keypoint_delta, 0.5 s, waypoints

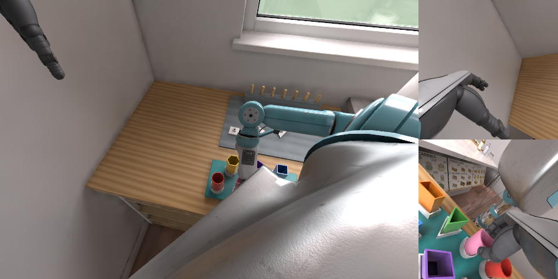R 111 551 239, -3 100 0, -13 -1 -99, 24, tips 15 28 124, 21 67 125, 5 67 125. L -266 160 288, 0 100 0, 64 0 -77, 96, tips 15 12 123, 21 -106 124, 4 -106 125. Base. Head -40 54. Camera 659, 0 81 59, 100 0 0

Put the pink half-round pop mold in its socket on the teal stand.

R500518500499499495500499504t500499500i500501500m500501500 L500500500 B500500500 E501499
